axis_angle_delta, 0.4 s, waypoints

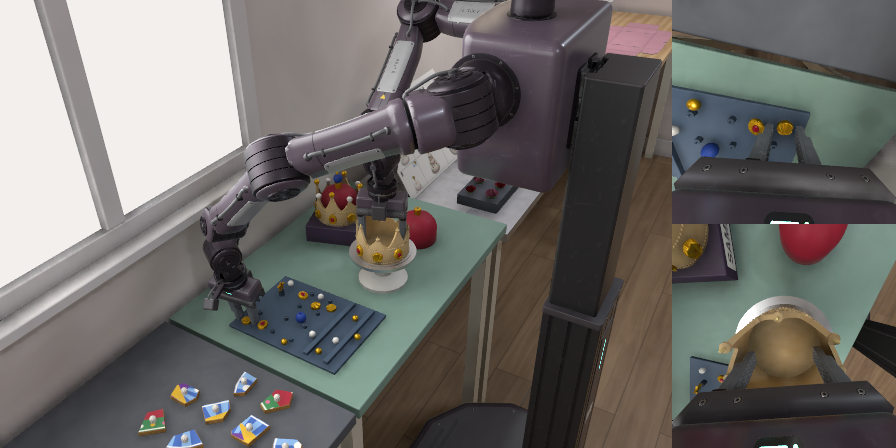R 351 8 119, 1 0 -100, -94 -35 -1, 81. L 530 307 23, 2 -21 -98, 99 12 0, 31. Base. Camera -296 1084 966, 49 -68 -54, -83 -56 -5

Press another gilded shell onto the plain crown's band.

right position: 0.0 0.0 0.0; gripper: 8.2
left position: 0.0 0.0 0.0; rotation: 0.16 -0.21 -0.96 0.5; gripper: 2.8
base: -0.1 0.0 0.0
